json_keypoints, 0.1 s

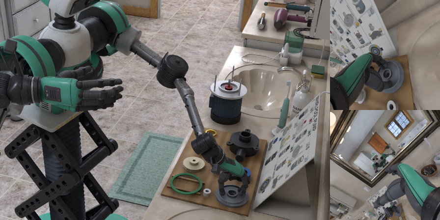R 426 -334 585, 31 95 -4, 95 -31 6, 96, tips 15 -12 123, 21 106 124, 4 106 125, -13 107 122, -28 104 102. L 634 88 35, 2 2 -100, -80 -60 -2, 44, tips 15 -17 125, 24 -76 126, 7 -77 126, -10 -40 66, -21 -39 59. Base. Camera 1015 -1106 1077, -41 75 -51, 87 50 4
{"right": {"points": [389.0, -447.9, 589.9, 371.0, -316.2, 581.1, 481.2, -351.6, 588.4], "thumb": [14.9, -12.0, 123.1], "index": [21.1, 105.6, 124.2], "middle": [3.9, 106.3, 125.3], "ring": [-12.5, 106.7, 121.6], "little": [-28.1, 104.4, 102.2]}, "left": {"points": [631.6, 85.9, 155.2, 608.3, 68.5, 34.5, 659.3, 107.2, 36.0], "thumb": [14.8, -17.3, 124.6], "index": [24.1, -76.3, 125.6], "middle": [6.7, -76.5, 125.7], "ring": [-9.6, -39.8, 65.9], "little": [-20.9, -38.7, 59.2]}, "base": [0.0, 0.0, 0.000]}

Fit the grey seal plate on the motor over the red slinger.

{"right": {"points": [388.8, -447.8, 590.0, 370.7, -316.1, 581.3, 480.9, -351.5, 588.6]}, "left": {"points": [631.4, 85.7, 151.6, 608.5, 68.4, 30.8, 659.3, 106.9, 32.4], "thumb": [14.9, -17.1, 124.6], "ring": [-9.7, -39.9, 65.8], "little": [-20.6, -38.7, 59.2]}, "base": [0.0, -0.2, 0.000]}
